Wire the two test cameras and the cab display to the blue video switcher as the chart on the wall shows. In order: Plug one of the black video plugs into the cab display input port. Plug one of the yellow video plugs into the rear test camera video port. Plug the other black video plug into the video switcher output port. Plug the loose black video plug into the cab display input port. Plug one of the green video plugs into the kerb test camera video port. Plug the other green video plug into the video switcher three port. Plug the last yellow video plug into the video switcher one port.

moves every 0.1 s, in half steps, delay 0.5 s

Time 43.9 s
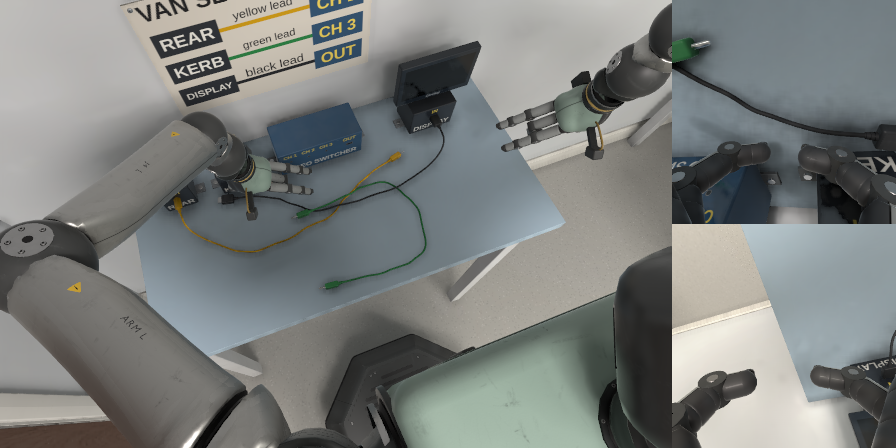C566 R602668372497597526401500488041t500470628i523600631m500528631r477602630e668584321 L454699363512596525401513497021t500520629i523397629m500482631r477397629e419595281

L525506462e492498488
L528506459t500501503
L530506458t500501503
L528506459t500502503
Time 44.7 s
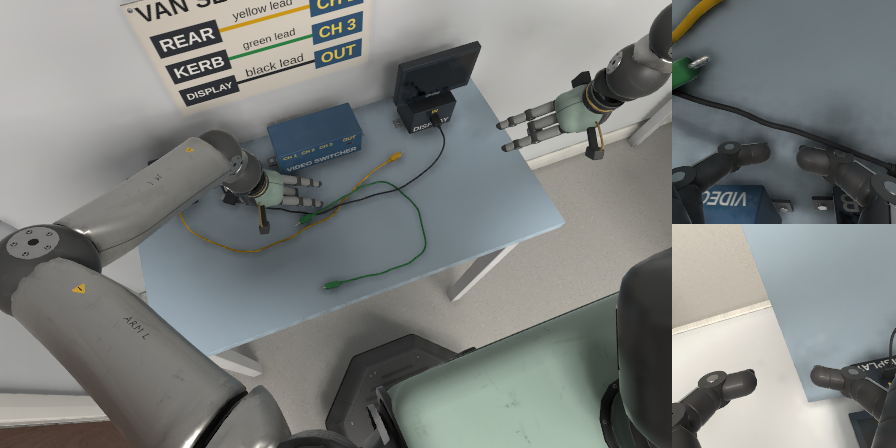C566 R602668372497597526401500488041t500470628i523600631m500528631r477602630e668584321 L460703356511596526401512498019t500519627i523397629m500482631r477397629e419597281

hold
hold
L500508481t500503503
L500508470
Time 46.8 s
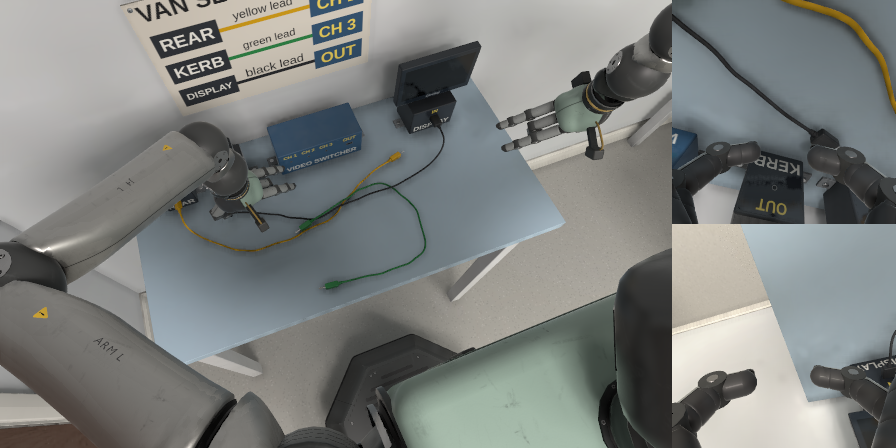C566 R602668372497597526401500488041t500470628i523600631m500528631r477602630e668584321 L444692350491596525417507444036t500527629i523397629m500474631r477397629e415592274

R435518501499482504500t500506500m500495500 L517496488502482499500t500502500m500498499
R414526502499478504500t500509500m500491500 L520496485500476500500
R404528503499474504500t500511500m500489500 L520496485500476500500
R399530503499472504500t500509500i500503497m500495500 L520496485500478500500m500499500e513496519
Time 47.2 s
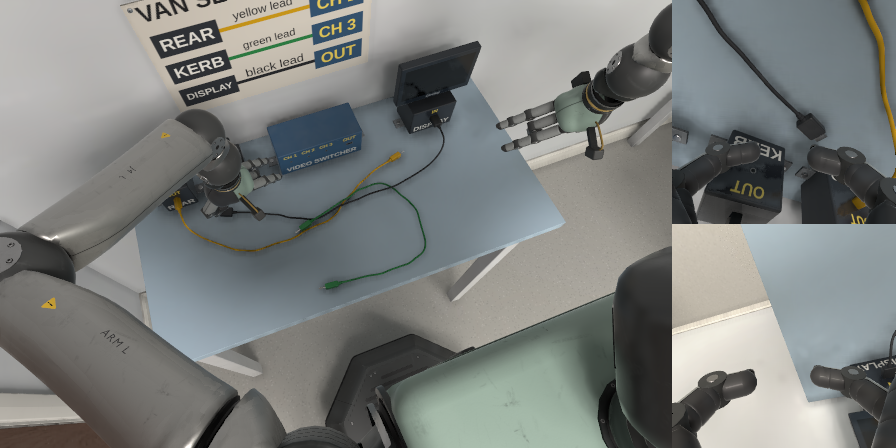C566 R602668372497597526401500488041t500470628i523600631m500528631r477602630e668584321 L440691352487597522424505435036t500527629i523397629m500474631r477397629e416592276

R401528502499472504500m500495500 L518496485500480500500t500501500
R404528503498472505500t500499499i500502498m500493497r500499500e428498550 L511496490500486500500
R404530503498472505500t500496500i500504497m500499500r500500499e425502547
R404532503500474506500t500499500m500500501r500501499e426512542
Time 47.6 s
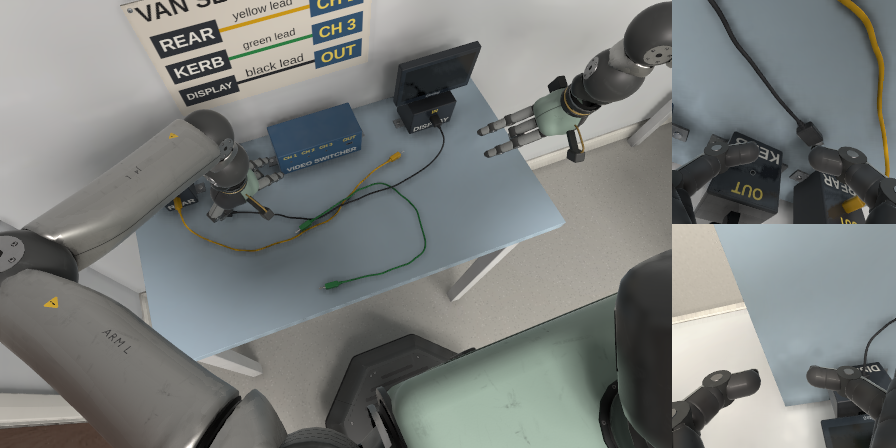C566 R590672373492597525403498478032t500474629i523599632m500524631r477602630e662582328 L442690350485596521432505427038t500528629i523397629m500473630r477397629e417592277

R404538503498474507500t500501500m500498500e423520539
R413548505498474505500t500509496i500499501m500487494r500498502e425528534
R423560503498474505500t500502500i500501499m500501500r500500501e426536530
R442566503499480504500t500502501m500504502
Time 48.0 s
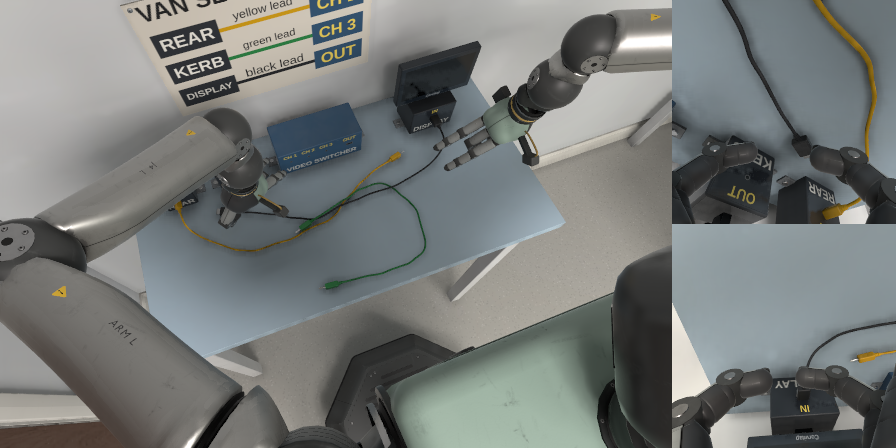C566 R567679373484597520410494457016t500482629i523599633m500515630r477602630e646581340 L446690348482596519443505418040t500529629i523397629m500472630r477397629e419592280

R463564502501486502500
R483552500501492502500
R495536498r500501499
R503518490
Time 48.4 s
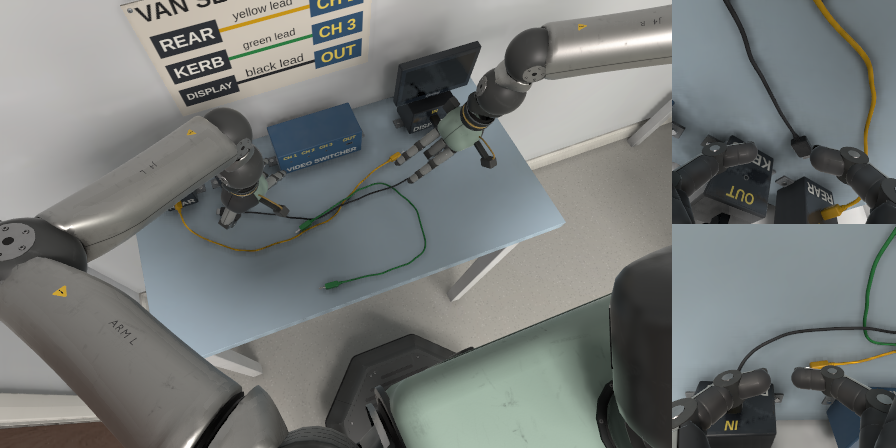C566 R546688374477596514420490441012t500482628i523602630m500511629r477602629e629585349 L446690347482597519443505418040t500529629i523397629m500472630r477397629e419592280

R508504480
R513502470
R515502465t500499501
R517502463
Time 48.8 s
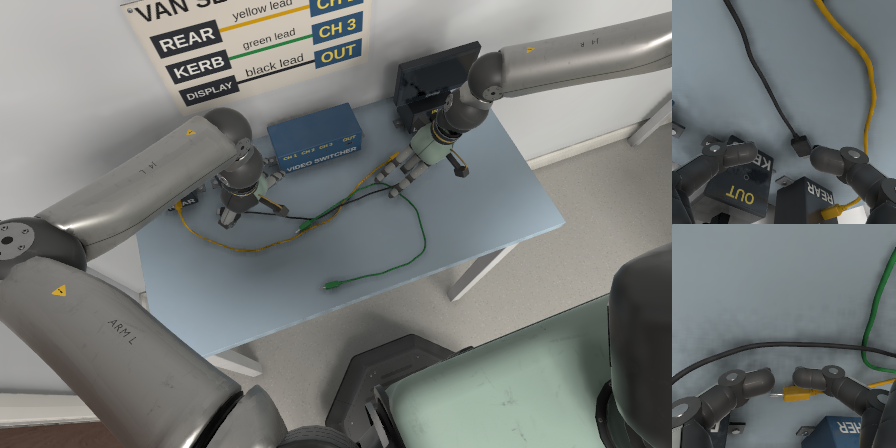C566 R536701374474596511428488432013t500484629i523601631m500514631r477602630e619593352 L446690348482597519443505418040t500529629i523397629m500472630r477397629e419592280

R517502458t500498501e512498498 L501498497
R519502457
R517502458
R516502461
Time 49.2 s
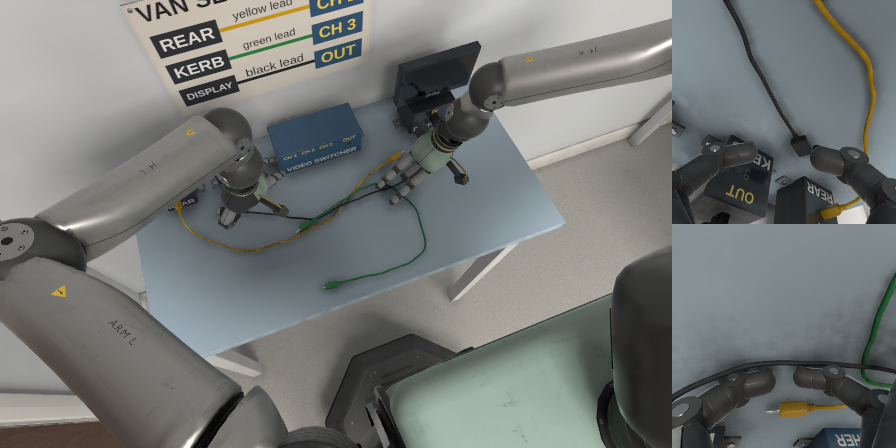C566 R537704371473596511428488432013t500484628i523601631m500515631r477601630e621594352 L446690347482597519443505418040t500529629i523397629m500472630r477397629e419592280

R514502466
R511504475
Rt500500501m500502501
hold
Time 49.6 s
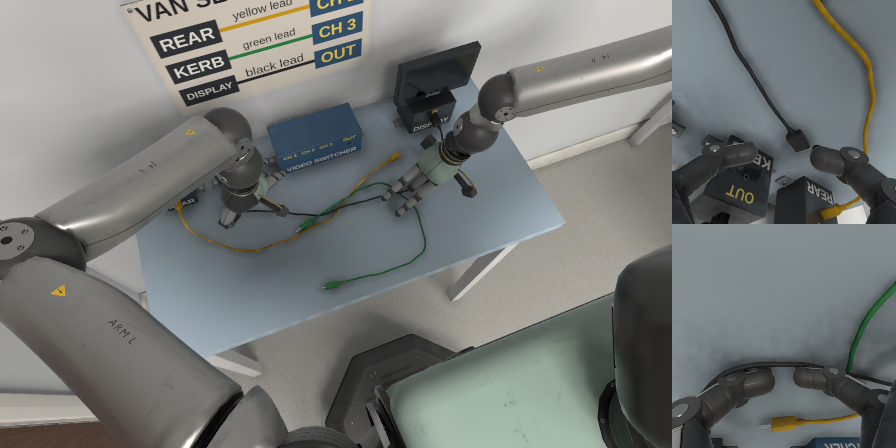C566 R540703364473596511428488432013t500484628i523601631m500515631r477601630e624594351 L446690347482597519443505418040t500529629i523397629m500472630r477397629e419592280

hold
Rm500503501
R504504488t500501501 L503500501t500503500m500497500
R508504480 L503502508500496500500
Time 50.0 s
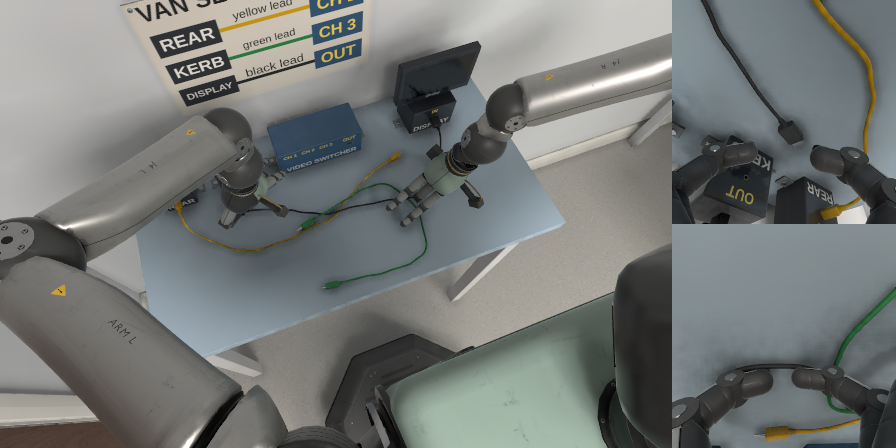C566 R542703358473596512428488431013t500482629i523601631m500514630r477601630e627594351 L446690347482597519443505418040t500529629i523397629m500472630r477397629e419592280

R512504473 L504504511500494500500
R512504468m500502501 L505506513500494500500
R512504468t500502500 L505506509500494500500
R511506471 L503502503
R510506473
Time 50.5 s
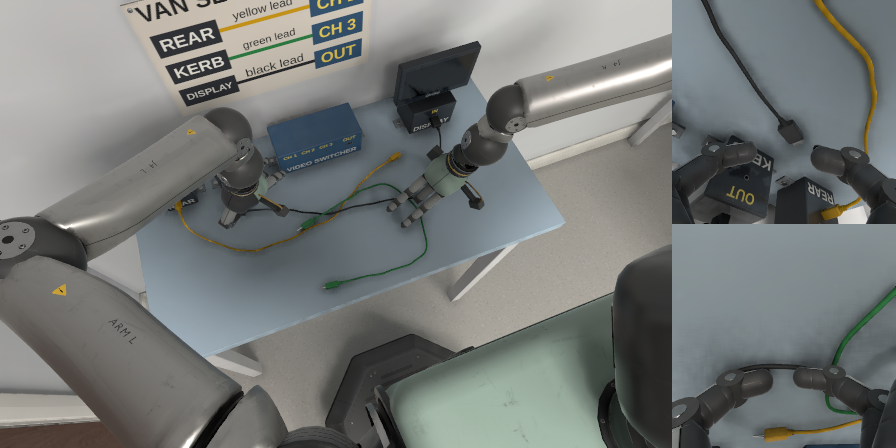C566 R542703358473596512428488431015t500482629i523601631m500515630r477601630e627594351 L446690348482597519443505418042t500531629i523397629m500471630r477397629e419592280

R507506478
Rt500503499
Rt500503499m500500501
R502504493498502501500m500499500
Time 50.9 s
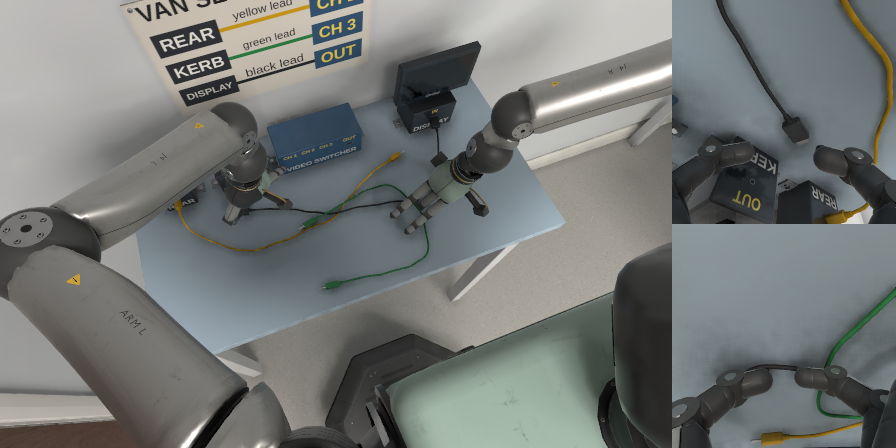C566 R544703354473596512428489431016t500482630i523601631m500516631r477601630e628595350 L447692351481597517447505415045t500532629i523397629m500469630r477397629e421593283

Rt500502500m500498500
hold
Rm500497499
hold
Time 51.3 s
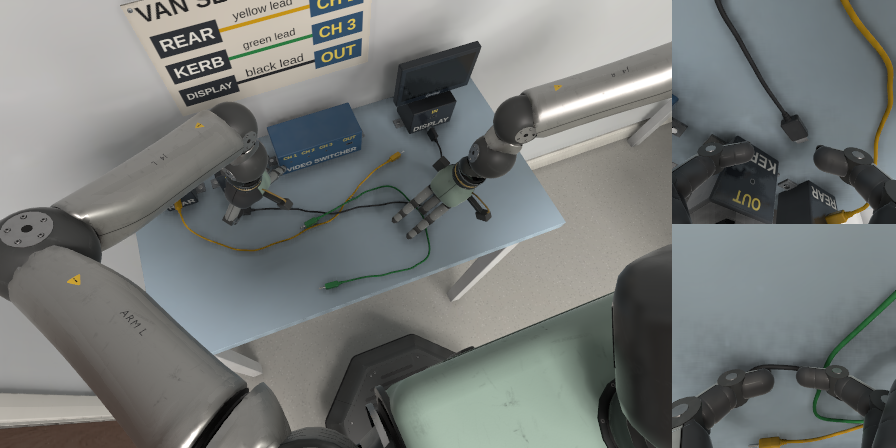C566 R545703351474596512428488431016t500483629i523601631m500517631r477601630e629595350 L447692351481597518447505415045t500532629i523397629m500469630r477397629e421593283

hold
Rm500497499
R504504494m500496499
R508504487
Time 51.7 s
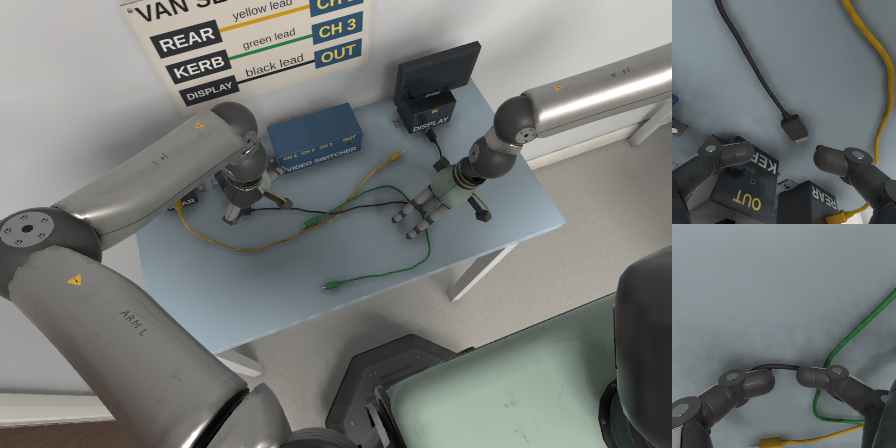C566 R545703351474596511428488432016t500484629i523601631m500517631r477601630e629595350 L447692351481597518447505415045t500532629i523397629m500469630r477397629e421593283

R514504480t500501501e506498498
R519504475m500497499
R519502476t500500501
R514502485t500499501m500498499
R508504491m500499499
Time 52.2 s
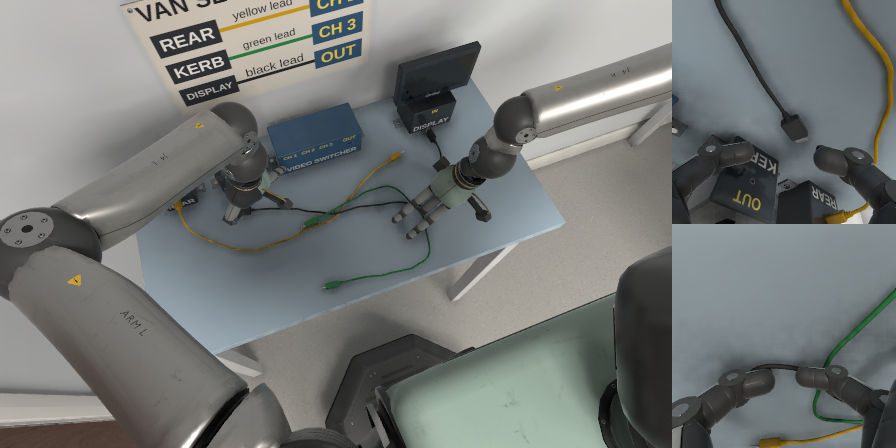C566 R545703351473596511428488432015t500484629i523601631m500516631r477601630e629595350 L447692351481597518447505415045t500532629i523397629m500469630r477397629e421593283

Rt500498501
Rm500500499
Rm500501500 L499502498
Rt500498501 L495520498
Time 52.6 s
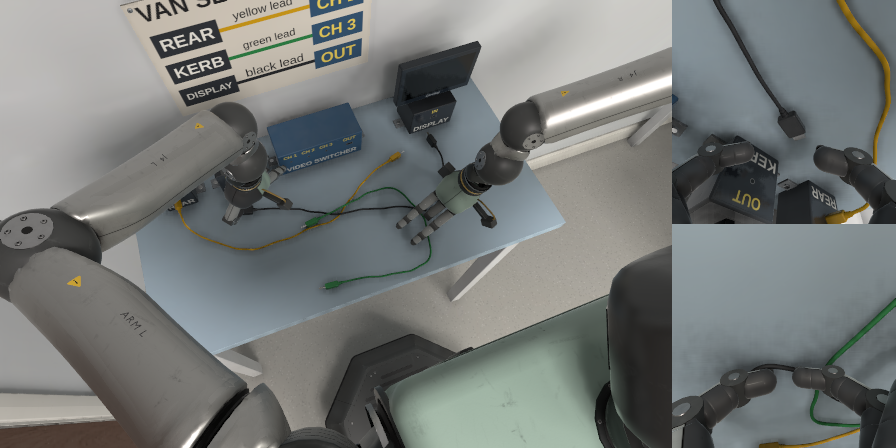C566 R547703348473596511428488432011t500485629i523601631m500514631r477601630e631595349 L447692351481597518447505415045t500532629i523397629m500469630r477397629e421593283

Rt500497502m500502501 L491540499501498502500
L492546501
Rm500502501 L496542499500498500500
Rt500497502m500502501 L499532498
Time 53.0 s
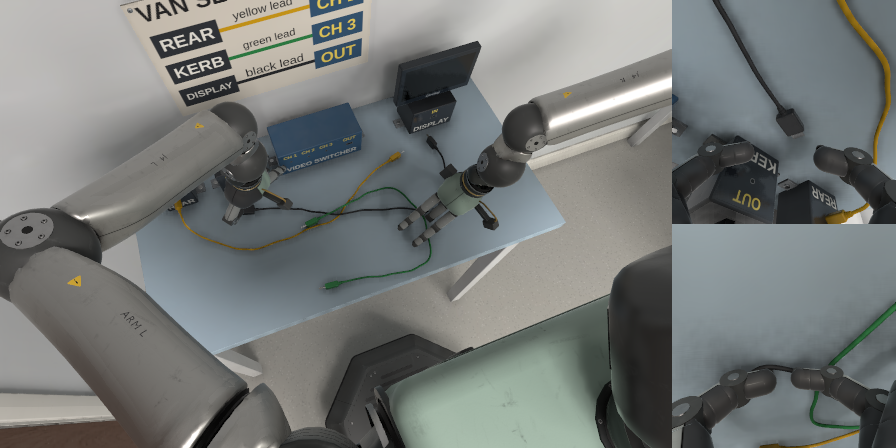C566 R548703347473596511428488432010t500485628i523601631m500513630r477601630e632595349 L447692351481597518447505415045t500532629i523397629m500469630r477397629e421593283

L499520498
Rt500496502 L501510497
Rm500501501 Li500501501
Lt500495502i500500501m500503501
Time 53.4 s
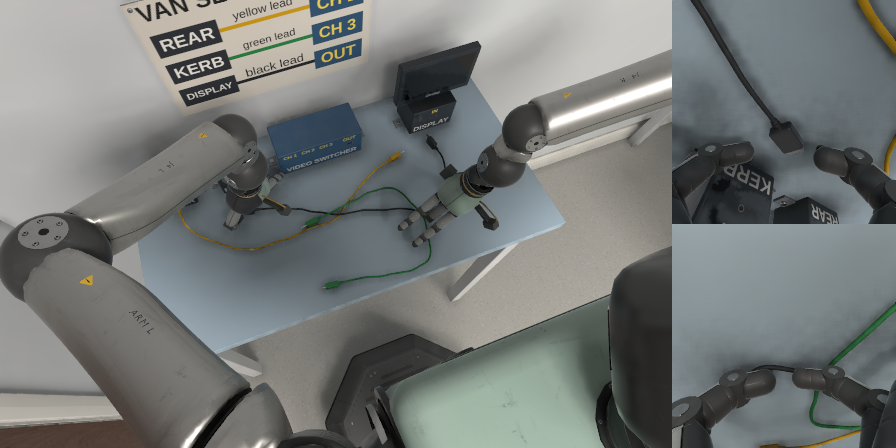C566 R548703347473596511428488432012t500484628i523601631m500514630r477601630e631595349 L445700351480596517448505414045t500532629i523397629m500469630r477397629e422597284

Lt500492502m500507501
Lt500489502m500510501
Lt500489501m500512500
Rt500497503 Lm500512500
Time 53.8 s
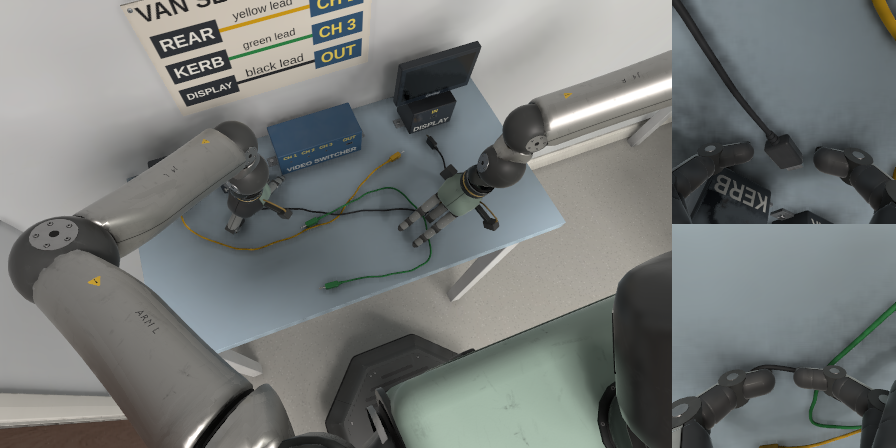C566 R548703347473596511428488432014t500484629i523601631m500515630r477601630e631595349 L445703351480596517449505414045t500532627i523397629m500469630r477397629e422600284

Lt500494501m500511500
Lt500505501m500500499
Lt500500499i500501501m500508495r500502502
Rt500496503 Lt500493495i500504503m500518488r500505504
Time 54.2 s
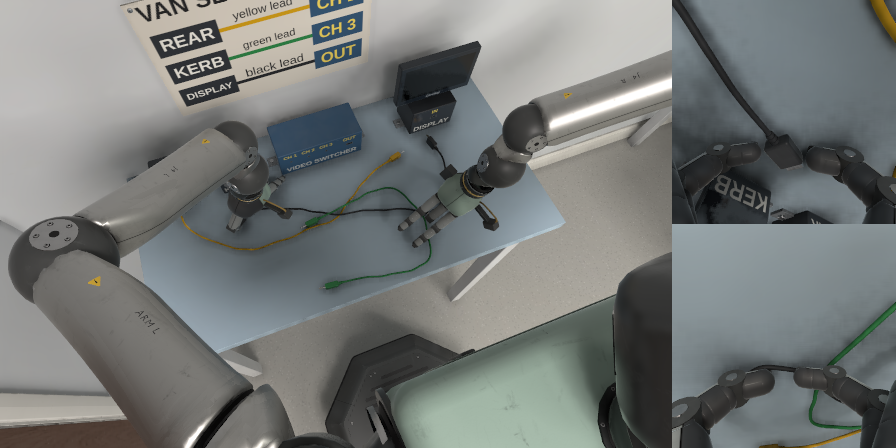C566 R548703347473596511428488432014t500484628i523601631m500515631r477601630e631595349 L445703351480597517449505414030t500524628i523398630m500476631r477397629e422600284

Lt500488493i500507506m500524483r500506505
Lm500522486r500506505
Lt500484493i500506505m500525485r500506505
Li500508507r500506505
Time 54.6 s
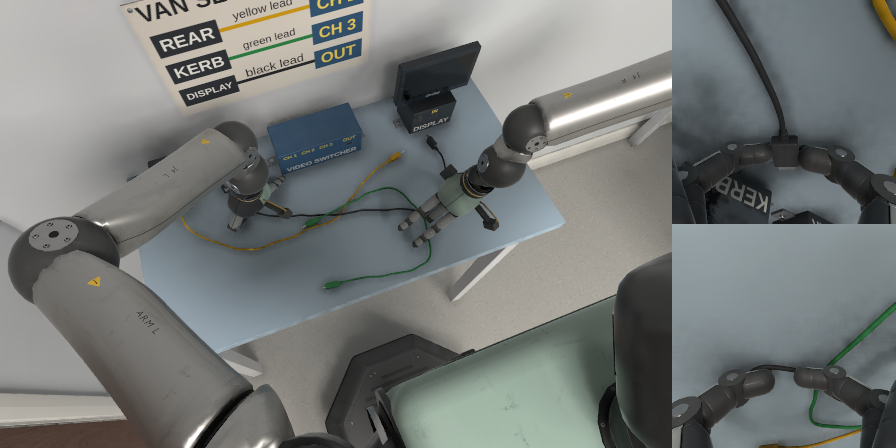C566 R548703347473596511428488432014t500484629i523601631m500515631r477601630e631595349 L445703351481597517449505414019t500520627i523398630m500484630r477397629e422600284

Lt500483492i500509507m500526484r500507505
Lt500483491i500509507m500526482
hold
L499508496i500506505r500502501
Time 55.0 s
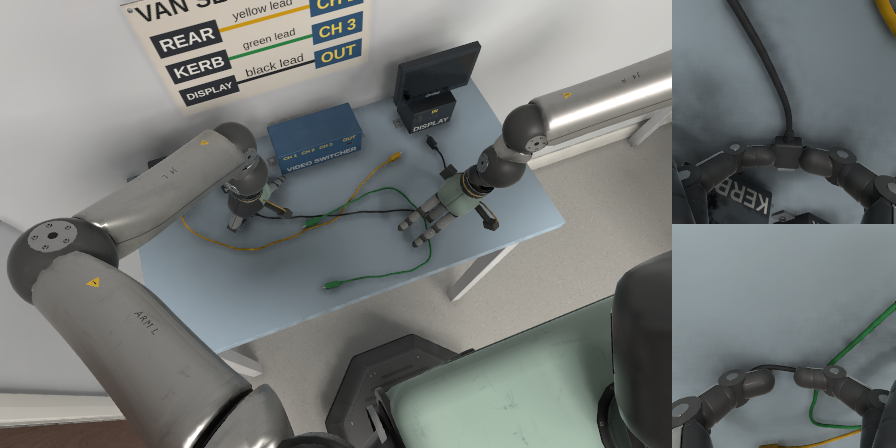C566 R548703347473596511428488432014t500484629i523601631m500515631r477601630e631595349 L445703351481597518449506414016t500520626i523399630m500487628r477404635e422600284

hold
Li500507506r500502501
Li500509507r500504502
hold
R502490506 Lr500504502
R500464517 Li500508506r500504502
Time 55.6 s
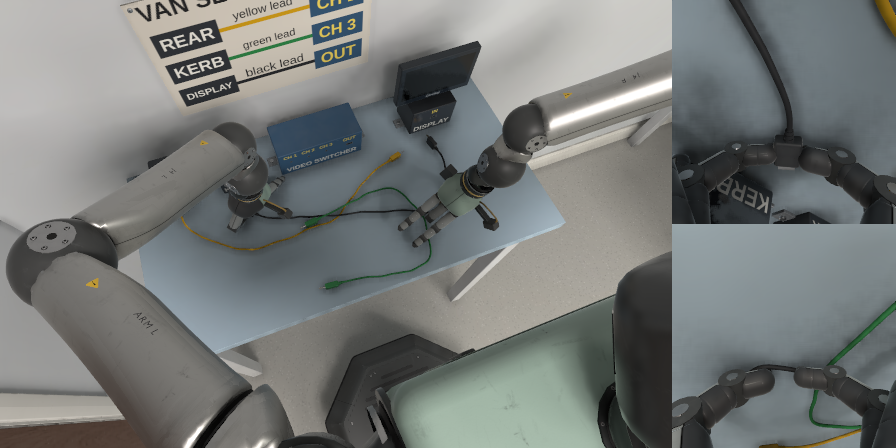C566 R548703347473596511428488432014t500484629i523601631m500515631r477601630e631595349 L445703351481596518449506414015t500520627i523400631m500487630r477412641e422600284

R504434524500502500500t500497501
R522410520500506500500t500501499m500499500
R550412521500512500500t500499498m500503500e557450468 L501486491497504503500i500506505r500504502e504486507
R579432528501518497500t500496498m500506499 L504444488497508503500e497464499
R598454532501522497500t500492499m500509499 L526408491498514501500i500506505r500503501e497450499
R606468531501522497500m500507500 L558398497500518500500t500485492i500506504m500524484r500503501e510442509
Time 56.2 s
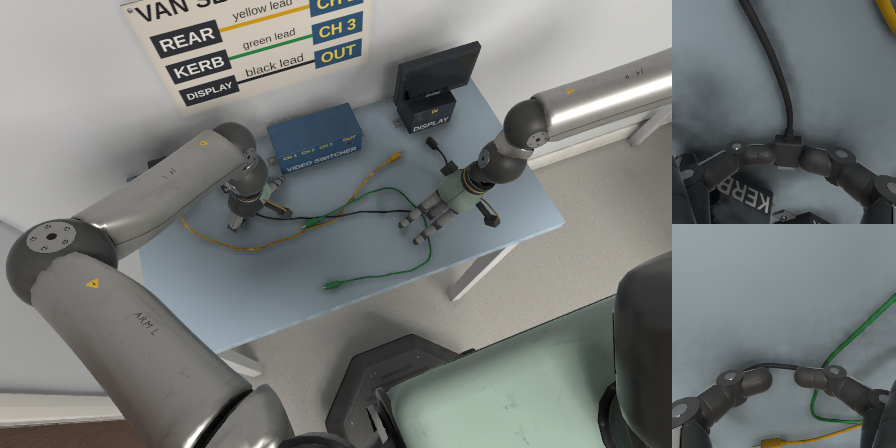C566 R548700348474596511428488432017t500481631i523601631m500516631r477601630e632593349 L445703351481596519449507414015t500520627i523401632m500487630r477416642e422600284

R609470534503522497500 L588416504500522500500t500483490m500526481e533440533
R607472535502522495500 L611446510498522501500i500504502e552452552
R605474536501522496500t500499500 L622474515498522501500t500485492i500504503m500524484r500501501e564476563
R605474536501522496500 L625486518500522500500t500488494i500506504m500519488r500503501e573480564
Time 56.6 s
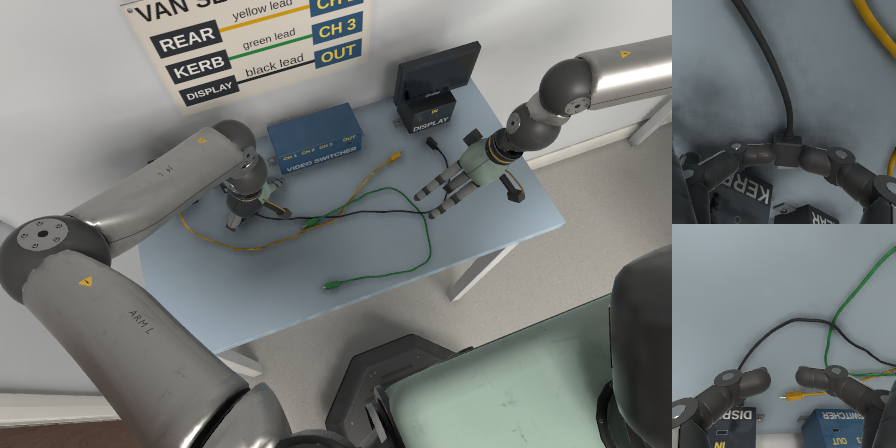C566 R558683355475596514422489438020t500480630i523601631m500518631r477601630e645583341 L445698350481596518446506416015t500520628i523405636m500487630r477419644e421596283

R596474535501520496500 L627486518500522500500t500492496i500506503m500514492r500505502e583470562
R581478527501516497500 L628486515500524500500t500493497i500499500m500512494r500502501e588478559
R555484517501512497500 L626486516501524497500r500499500e583494550
R523492505 L624488517501522497500i500493496m500513493r500498499e585498545
